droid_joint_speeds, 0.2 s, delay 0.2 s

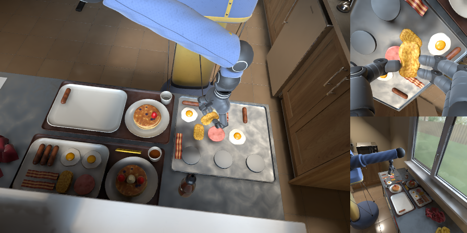R joints 103 20 -118 114 -64 2 -30, 638 -20 131, -1 0 -100, -86 -51 1, 32, tips 0 -26 159, 15 28 160, -15 28 160. Torso joints 751. Base. Camera 1116 -227 938, -51 6 -86, -1 100 7

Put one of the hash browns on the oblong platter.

[0.13, 0.39, -0.19, 0.19, 0.04, -0.07, -0.68, 0.79, 0.000, 0.000, 0.000, 0.000, 0.000, 0.000, 0.000, 0.000, 0.000, -0.006, 0.000, 0.000, 0.00]
